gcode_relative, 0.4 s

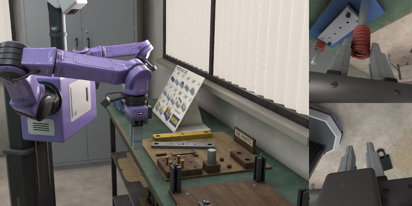R 450 -329 988, 0 0 -100, 50 -87 0, 22. L 145 677 965, -36 15 -92, -38 -93 0, 33. Base. Camera 767 -1416 1404, -23 94 -25, 97 23 0

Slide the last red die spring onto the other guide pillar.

T2 G91 G1 X0.0 Y0.2 Z-4.6 A0.0 B0.0 C0.0 S0.4
